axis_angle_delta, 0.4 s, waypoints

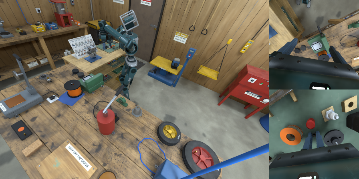R 234 -686 882, 0 0 -100, 87 50 0, 14. L 390 357 1351, 0 0 -100, 0 100 0, 110. Base. Camera 433 1571 1887, -26 -67 -69, -96 25 12

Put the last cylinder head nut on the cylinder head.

right position: 0.1 0.0 2.8; rotation: -0.87 -0.28 0.41 0.1; gripper: 0.0
left position: 0.0 0.0 0.0
base: 0.0 0.0 0.0
